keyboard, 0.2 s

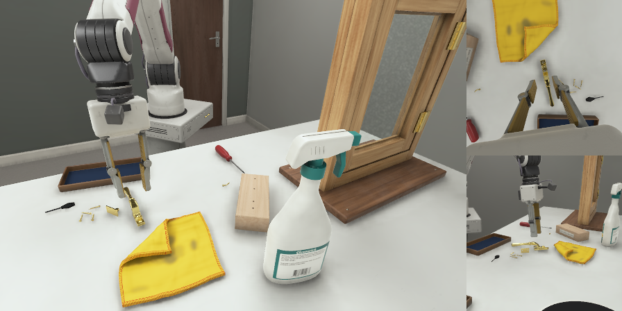R -203 326 447, 6 99 -14, -85 -2 -53, 40. Camera 1265, 1 49 87, 100 -3 0

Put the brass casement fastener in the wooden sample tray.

> d1 f17 s5 i1 q1
